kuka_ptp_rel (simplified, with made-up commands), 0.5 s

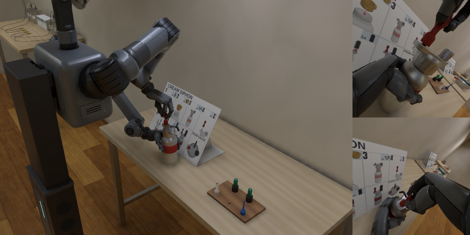R joints 112 12 -118 88 -87 82 -27, 452 0 247, 6 -8 -100, 47 -88 10, 12, tips 17 32 123, 25 62 125, 6 60 124, -14 43 56. L joints 48 36 -106 68 -110 -40 -102, 446 -44 94, -10 -95 -29, -99 10 0, 69, tips 17 -3 124, 27 -90 125, 6 -88 125, -17 -92 121. Torso joints 811. Base. Camera -368 -1128 1010, 54 69 -49, 78 -62 -1

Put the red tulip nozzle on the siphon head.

R: PTP_REL {A1 -13.56, A2 -1.48, A3 2.64, A4 -27.16, A5 25.22, A6 16.55, A7 25.71}
R: GRIP(0.0)
L: PTP_REL {A1 -0.06, A2 -0.07, A3 0.00, A4 -0.08, A5 -0.01, A6 -0.03, A7 -0.05}
L: GRIP(54.1)
L: SET_ring({ring_x -1.0, ring_y -0.9, ring_z 0.0})
